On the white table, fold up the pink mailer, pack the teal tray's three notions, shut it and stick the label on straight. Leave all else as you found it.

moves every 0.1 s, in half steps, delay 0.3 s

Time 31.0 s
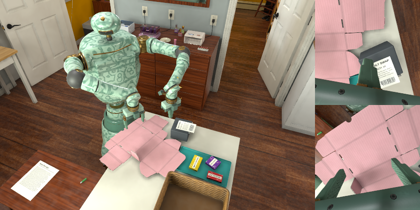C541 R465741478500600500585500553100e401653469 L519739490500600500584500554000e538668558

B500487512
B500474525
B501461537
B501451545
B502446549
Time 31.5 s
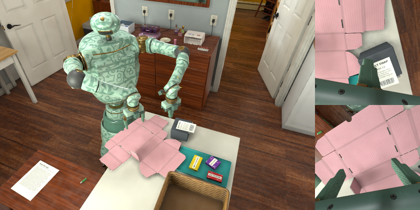C541 R465741478499600500583501556100e401653468 L519739491500600500583500556000e537668559

B502446550
B501451546
B501459539
B501470528
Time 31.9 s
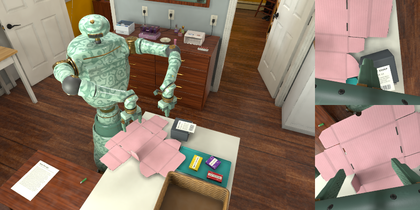C541 R461741473500600500575500566100e400653456 L513739493500600500575500566000e524668563

B500484515
hold
hold
hold
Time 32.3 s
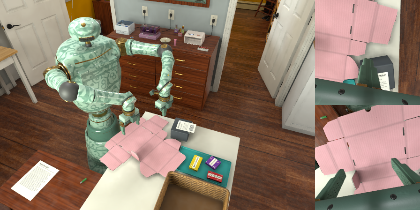C541 R460741469500600500568500573100e401653445 L509739494500600500568500573000e511668565

hold
hold
hold
hold
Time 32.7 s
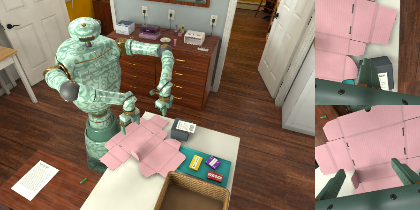C541 R460741469500600500568500574100e401653445 L509739495500600500568500574000e510668566

R497534503 L506530500
R496570504500498500500 L510564499500498500500
R494594506 L514594497500496500500
R494596506 L517602497
